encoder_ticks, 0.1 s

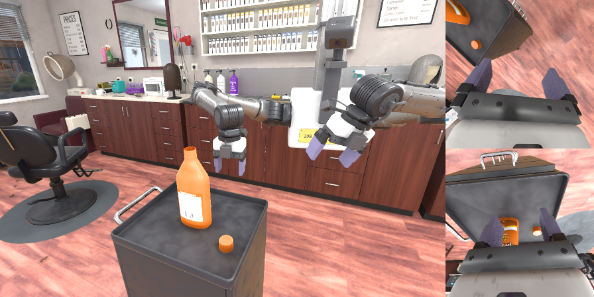R joints 124 54 -123 98 -71 84 -138, 524 -346 947, 0 0 -100, 8 100 0, 68. L joints 108 7 -91 61 124 -85 78, 579 -69 1036, -13 -38 -91, -39 87 -31, 94. Torso joints 243. Base. Camera 1157 -198 1272, -90 -24 -36, -25 97 -3
3463,2660,654,3164,1241,3006,482,68,3273,2122,1012,2747,3461,1086,2935,94,243,0,0,2048

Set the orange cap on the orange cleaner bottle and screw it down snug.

3416,2578,664,3070,1259,2983,481,56,3238,2139,1031,2746,3483,1141,2981,94,244,0,0,2048
